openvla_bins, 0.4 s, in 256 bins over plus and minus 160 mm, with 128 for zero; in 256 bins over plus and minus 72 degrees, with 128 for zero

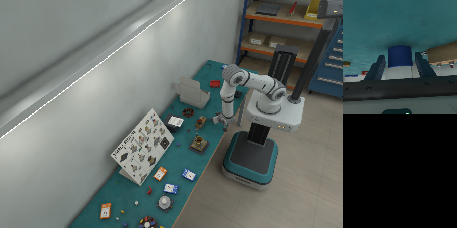R 338 27 1613, -20 -3 98, -92 35 -18, 60. Base. Camera 1273, -11 -66 -74

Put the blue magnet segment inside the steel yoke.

124 104 101 126 128 131 138 128 128 128
